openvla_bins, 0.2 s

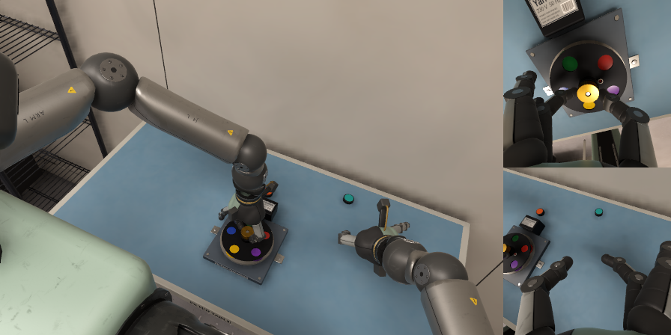R 253 156 897, -5 -2 100, 100 0 5, 44, tips 0 -32 145, 23 102 130, 0 30 147, -23 102 129. L -13 165 1005, -4 67 74, 63 59 -50, 28, tips 0 25 145, 23 -81 144, 0 -21 146, -23 -78 145. Base. Camera 929, 4 -66 -75

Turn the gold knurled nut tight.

128 128 128 128 128 128 89 128 128 128 128 128 128 128 128 128 128 128 128 129 128 128 126 184 191 26 128 128 128 128 128 128 128 128 128 128 128 128 128 128 128
